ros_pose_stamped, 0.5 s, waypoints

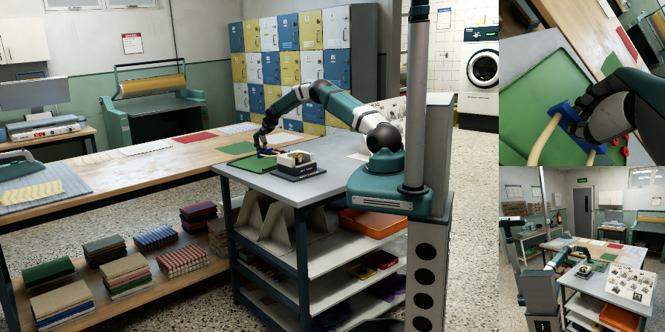R 724 -372 86, -4 -12 -99, 94 -35 0, 7, tips 16 37 124, 24 59 125, 7 58 125. Base. Camera -216 1397 624, 48 -83 -29, -87 -48 -8
pose: {position: {x: 0.7238, y: -0.3717, z: 0.0862}, orientation: {x: 0.819, y: 0.570, z: -0.052, w: 0.036}}
gripper: {position: 0.0065}
thumb: {thumb_x: 0.0155, thumb_y: 0.0370, thumb_z: 0.1241}
index: {index_x: 0.0235, index_y: 0.0589, index_z: 0.1248}
middle: {middle_x: 0.0069, middle_y: 0.0582, middle_z: 0.1252}
base: {forward: 0.0000, left: 0.0000, turn_left: 0.000}

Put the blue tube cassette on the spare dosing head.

pose: {position: {x: 0.6935, y: -0.3685, z: 0.1646}, orientation: {x: 0.898, y: 0.434, z: 0.001, w: -0.078}}
gripper: {position: 0.0000}
thumb: {thumb_x: 0.0171, thumb_y: 0.0586, thumb_z: 0.1151}
index: {index_x: 0.0224, index_y: 0.0492, index_z: 0.1214}
middle: {middle_x: 0.0059, middle_y: 0.0477, middle_z: 0.1202}
base: {forward: 0.0002, left: 0.0000, turn_left: 0.000}
